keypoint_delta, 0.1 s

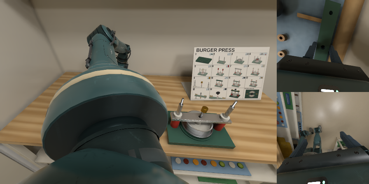R 350 220 -269, 0 100 0, 30 0 -95, 110. L -137 449 715, -24 97 3, 9 0 100, 44. Base. Head 72 39. Camera 483, 0 64 77, 100 0 0

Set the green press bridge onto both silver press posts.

R500500500 L500499500496500456504500543
